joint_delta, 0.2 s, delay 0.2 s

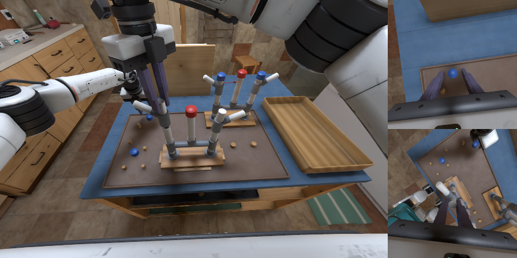R joints 109 -7 -83 64 -74 105 -158, 433 80 314, -3 -4 -100, 78 -62 0, 24. L joints 85 21 -101 45 -91 64 -153, 689 236 63, 26 0 -97, 2 -100 0, 59. Torso joints 350. Base. Head -2 50. Camera 147 -3 545, 64 -2 -77, -3 -100 0

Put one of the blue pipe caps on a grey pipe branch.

R493502496508497494504476
